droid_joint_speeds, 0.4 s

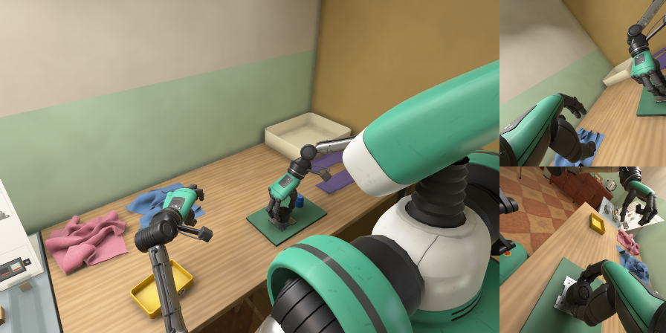R joints 96 44 -105 95 117 -48 -54, 486 -79 849, 0 -2 -100, 1 100 -2, 40, tips 15 19 124, 24 74 125, 6 74 125, -10 43 56, -22 41 51. L joints 15 31 7 117 72 -59 -31, 533 201 970, 43 -38 -82, -61 55 -58, 53, tips 15 -13 124, 23 -81 125, 6 -81 126, -10 -40 66, -22 -39 59. Torso joints 233. Base. Camera -84 403 1530, 71 -44 -55, -54 -84 -2

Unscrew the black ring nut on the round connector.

[-0.19, -0.70, 0.29, -0.99, 0.15, -1.43, -1.85, 0.74, 0.000, -0.007, 0.003, 0.001, 0.005, 0.003, -0.001, 0.006, 0.001, 0.000, 0.000, 0.000, 0.000, 0.000, 0.000, 0.00, 0.00, 0.00, 0.00, 0.00, 0.00, 0.00, 0.45, 0.000, 0.000, 0.000, 0.000, 0.000, 0.000, 0.000, 0.000, 0.000, 0.000, 0.000, 0.000, 0.000, 0.000, 0.000, 0.000, 0.000, 0.000, 0.000]
